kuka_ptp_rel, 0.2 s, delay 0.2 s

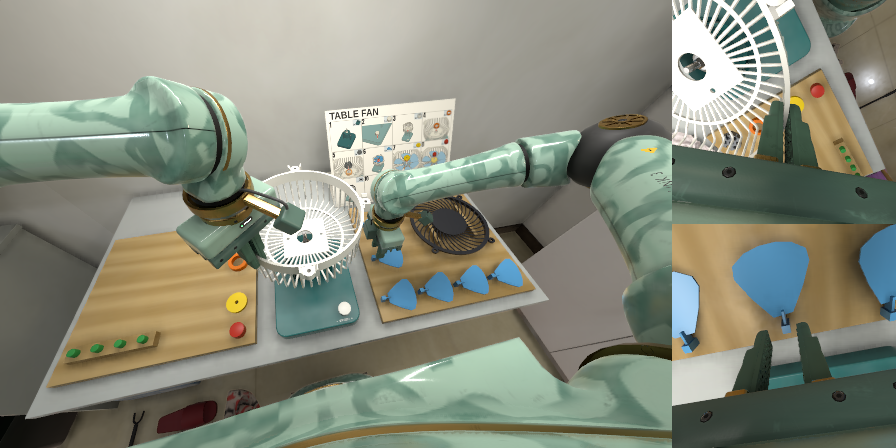R joints 92 43 -113 111 99 -79 5, 415 -193 857, 0 0 -100, -100 2 0, 26. L joints 104 27 -88 125 135 -111 -2, 338 70 1050, -2 2 -100, -69 72 2, 4. Torso joints 338. Base. Camera 140 -16 1366, 59 -13 -79, -22 -98 0

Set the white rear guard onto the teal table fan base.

R: PTP_REL {A1 -0.02, A2 0.05, A3 0.01, A4 0.00, A5 -0.02, A6 0.03, A7 -0.06}
L: PTP_REL {A1 -0.59, A2 -0.03, A3 -0.27, A4 0.06, A5 -0.82, A6 0.17, A7 -0.01}
L: GRIP(0.0)
